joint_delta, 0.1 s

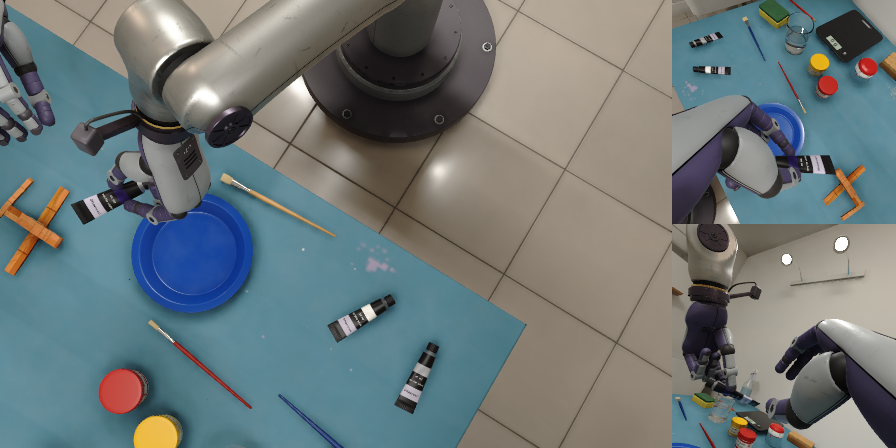R joints 6 59 76 -77 -64 45, 735 -71 985, 37 79 -49, 41 33 85, 35, tips 16 26 137, 25 77 138, 5 77 138, -14 78 134. L joints -12 60 39 151 -62 -66, 735 53 942, 41 -57 -71, -17 -81 56, 0, tips 18 -33 137, 24 -64 138, 5 -32 79, -11 -28 70. Camera 716 344 1683, -13 -10 -99, -61 79 0

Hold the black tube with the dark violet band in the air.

R492557404455493530499t500500500i500500500m500500499r500500500 L501497504501503500500t502492498i499509497m500501501r500500501
